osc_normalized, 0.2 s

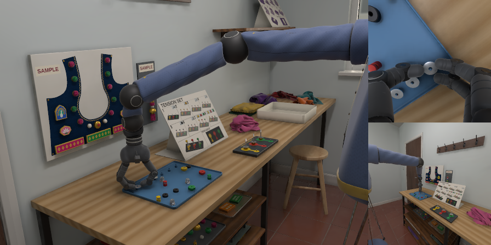R 876 132 15, 0 0 -100, 66 75 0, 17, tips 0 -21 158, 15 18 160, -15 19 160. Camera 3 915 581, 61 -75 -26, -78 -62 -4

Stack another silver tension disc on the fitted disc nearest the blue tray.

[0.000, 0.000, 0.000, 0.000, 0.000, 0.000, 0.85, 0.000, 0.000, 0.000, 0.000, 0.000, 0.000, 0.000, 0.000, 0.000]
